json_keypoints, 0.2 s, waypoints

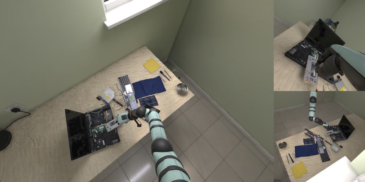R 397 12 882, 14 23 -96, 33 91 26, 0, tips 15 39 123, 21 54 125, 5 51 124, -12 43 55, -28 40 51. Base. Camera 246 -34 1777, 30 -22 -93, -59 -81 0
{"arm": {"points": [380.0, -15.3, 997.1, 394.1, 3.1, 879.0, 400.6, 21.2, 884.3], "thumb": [14.8, 39.0, 123.4], "index": [21.0, 53.7, 125.3], "middle": [5.0, 51.5, 124.1], "ring": [-11.8, 42.9, 55.3], "little": [-27.7, 39.9, 50.8]}, "base": [0.0, 0.0, 0.000]}

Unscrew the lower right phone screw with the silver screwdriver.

{"arm": {"points": [381.4, -29.5, 993.5, 389.8, -0.5, 876.9, 403.7, 12.6, 882.9], "thumb": [16.5, 53.4, 117.7], "index": [20.0, 41.6, 120.3], "middle": [5.0, 47.7, 121.9], "ring": [-11.6, 42.1, 55.8], "little": [-27.5, 39.9, 50.7]}, "base": [0.1, 0.0, 0.000]}
